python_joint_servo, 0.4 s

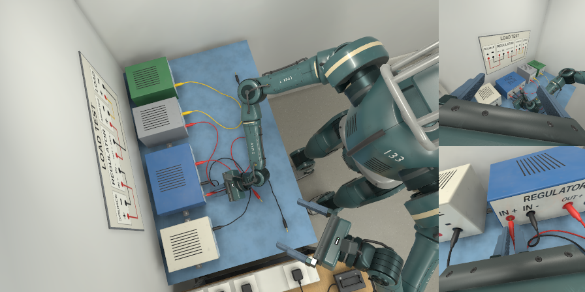R joints 60 23 -105 86 0 -72 -71, 565 -117 57, 82 -17 -54, -19 -98 2, 11. L joints 49 40 -14 134 -107 74 4, 425 100 496, 58 -75 -30, -81 -56 -18, 110. Torso joints 484. Base. Camera 560 69 1291, -7 -27 -96, -90 43 -5
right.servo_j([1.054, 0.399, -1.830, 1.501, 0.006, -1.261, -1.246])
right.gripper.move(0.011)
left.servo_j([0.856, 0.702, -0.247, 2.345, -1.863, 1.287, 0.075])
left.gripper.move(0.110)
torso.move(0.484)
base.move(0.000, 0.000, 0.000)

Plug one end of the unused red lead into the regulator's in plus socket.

right.servo_j([1.060, 0.388, -1.823, 1.451, 0.010, -1.220, -1.255])
right.gripper.move(0.000)
left.servo_j([0.855, 0.701, -0.249, 2.341, -1.863, 1.286, 0.072])
